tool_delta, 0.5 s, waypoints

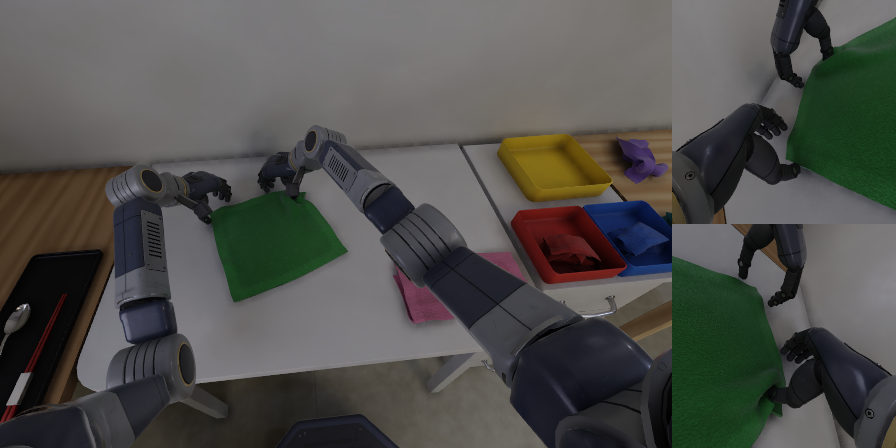R -143 591 574, -5 98 17, -93 -11 34, 54, tips 14 12 124, 21 84 125, 4 79 126, -13 82 122, -29 83 111. L -292 583 510, -5 99 14, -41 11 -91, 57, tips 15 -11 124, 21 -83 125, 4 -82 125, -13 -83 122, -29 -83 110. Base. Head -6 52. Camera 1371, 0 78 62, 100 0 0

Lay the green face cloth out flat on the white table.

R501500502500500500515t502489499i500501500m500506499r500503499l501505498 L501499500500500500503t500502500i500499500m501498500r500498500l501496499 B500500500
